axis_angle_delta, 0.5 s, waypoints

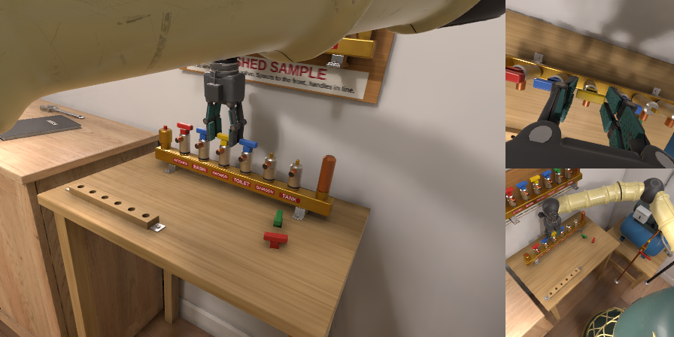R 763 156 900, 11 3 -99, 27 -96 0, 51. Camera 283 -379 1131, 68 61 -40, 70 -71 9

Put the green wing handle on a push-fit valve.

position: -2.3 -5.7 2.3; rotation: 0.09 -0.22 -0.97 9.6
